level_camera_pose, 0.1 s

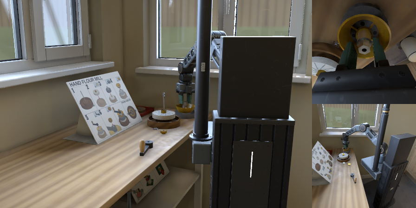R 165 406 1836, 0 100 0, 93 0 36, 36. Base. Camera 1274, 0 22 97, 100 0 0
R541601709500600500593500536036 B500500500

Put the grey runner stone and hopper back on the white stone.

R541603709500600500593500536036
